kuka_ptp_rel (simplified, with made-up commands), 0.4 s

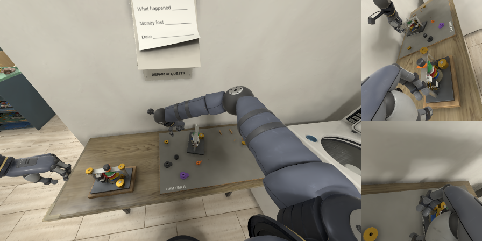R joints 94 21 -118 80 65 -84 123, 624 -179 980, -1 -1 -100, 55 -84 0, 38, tips 15 20 124, 24 73 125, 6 73 125, -10 40 66, -22 39 59. L joints 75 74 -82 94 123 -66 -68, 483 329 1044, 1 -7 -100, -20 98 -7, 18, tips 15 -30 124, 24 -63 126, 6 -63 125, -10 -40 66, -21 -39 60. Torso joints 788. Base. Camera 130 -29 1509, 71 -27 -65, -35 -94 0

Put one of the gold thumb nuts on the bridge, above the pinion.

R: PTP_REL {A1 -3.54, A2 -3.15, A3 -3.38, A4 -2.58, A5 -7.86, A6 16.59, A7 -13.84}
R: GRIP(35.9)
R: SET_thumb({thumb_x 0.2, thumb_y 0.1, thumb_z -0.2})
R: SET_index({index_x 0.0, index_y -0.5, index_z 0.0})
R: SET_middle({middle_x 0.0, middle_y 0.2, middle_z -0.3})
R: SET_ring({ring_x 0.1, ring_y -0.1, ring_z 1.2})
L: PTP_REL {A1 0.10, A2 0.02, A3 0.04, A4 0.02, A5 0.01, A6 -0.11, A7 0.08}
L: GRIP(18.3)
SET_torso({t1 -1.0})
